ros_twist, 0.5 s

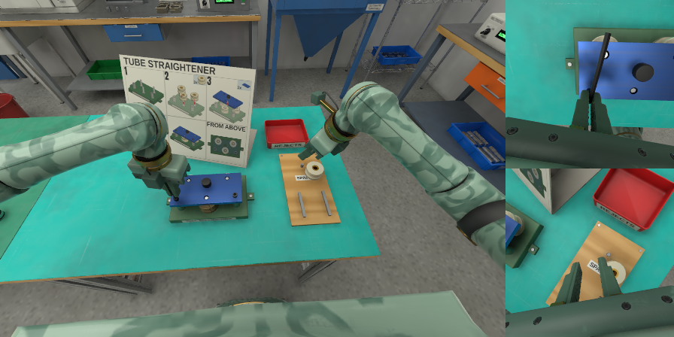R 490 -179 129, 29 28 -92, 71 -71 0, 26. L 402 179 107, -5 2 -100, -21 -98 -1, 5. Base. Head -4 54. Camera 136 -5 555, 59 -4 -81, -7 -100 0

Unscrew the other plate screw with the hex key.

right_twist: {linear: {x: 0.000, y: 0.000, z: 0.000}, angular: {x: 0.00, y: 0.00, z: 0.00}}
right_gripper: {position: 0.026}
left_twist: {linear: {x: -0.004, y: 0.006, z: 0.001}, angular: {x: 0.00, y: -0.08, z: 0.68}}
left_gripper: {position: 0.000}
cmd_vel: {linear: {x: 0.000, y: 0.000}, angular: {z: 0.000}}
head: {pan: 0.00, tilt: 0.00}
